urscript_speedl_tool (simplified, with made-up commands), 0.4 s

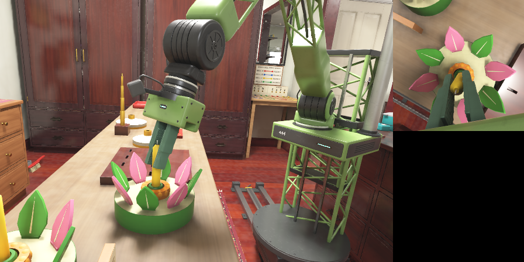R -67 189 429, -25 93 -25, -71 0 70, 15. Base. Camera 1077, 2 25 97, 100 -7 0

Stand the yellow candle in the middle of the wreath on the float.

speedl(in_tool([0.000, 0.000, 0.001, 0.00, 0.01, 0.00]), a=5)
rq_move(177)
set_base([0.000, 0.000, 0.000])
